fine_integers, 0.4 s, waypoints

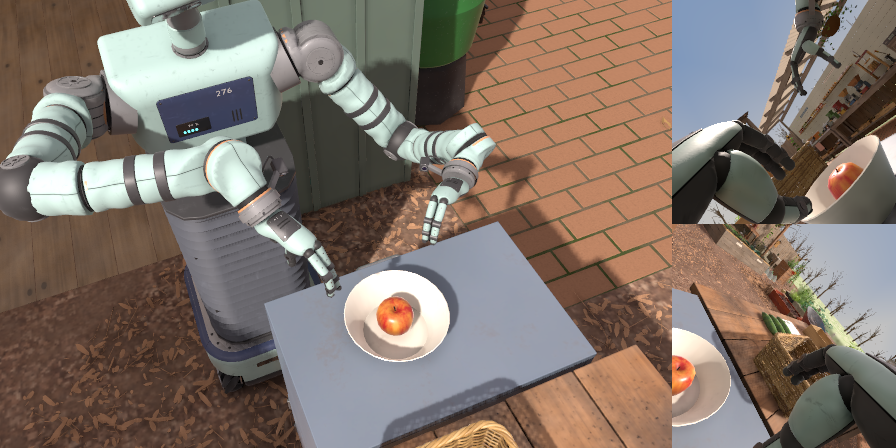R 584 52 209, 22 11 -97, 88 41 25, 81, tips 13 -9 104, 18 87 105, 3 87 105. L 528 287 114, 53 -52 -67, -47 47 -74, 28, tips 13 -19 104, 18 -60 105, 3 -60 105. Camera 1073 -66 931, -60 20 -77, 36 93 -5
58387,5184,20852,16120,25231,3182,8060,1284,-893,10350,1791,8735,10464,333,8744,10502,52799,28709,11385,-10044,24146,-10720,2847,1266,-1899,10416,1759,-6007,10537,319,-6004,10492

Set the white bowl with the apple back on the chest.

58390,5176,20868,16121,25229,3180,8060,1290,-914,10387,1785,8691,10511,339,8745,10569,49903,31621,13359,-10025,24140,-10782,4174,1257,-1211,10409,1758,-6695,10533,318,-6630,10486
